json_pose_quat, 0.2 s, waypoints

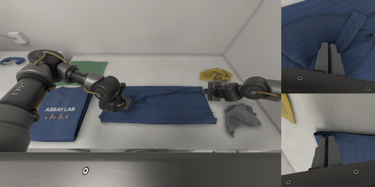R 536 -431 790, 61 0 -79, -79 0 -61, 4. L 460 72 801, 57 -28 -78, -53 -85 -8, 3. Base. Head 0 55. Camera 122 -1 1352, 57 0 -82, 0 -100 0
{"right": {"position": [0.536, -0.431, 0.790], "rotation": [0.231, -0.668, 0.670, -0.228], "gripper": 0.004}, "left": {"position": [0.460, 0.072, 0.801], "rotation": [0.055, 0.902, -0.272, 0.330], "gripper": 0.003}, "base": [0.000, 0.000, 0.000], "head": [0.001, 0.961]}

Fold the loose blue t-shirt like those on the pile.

{"right": {"position": [0.526, -0.431, 0.789], "rotation": [0.231, -0.668, 0.669, -0.229], "gripper": 0.000}, "left": {"position": [0.448, 0.072, 0.799], "rotation": [0.057, 0.905, -0.272, 0.322], "gripper": 0.000}, "head": [0.002, 0.961]}
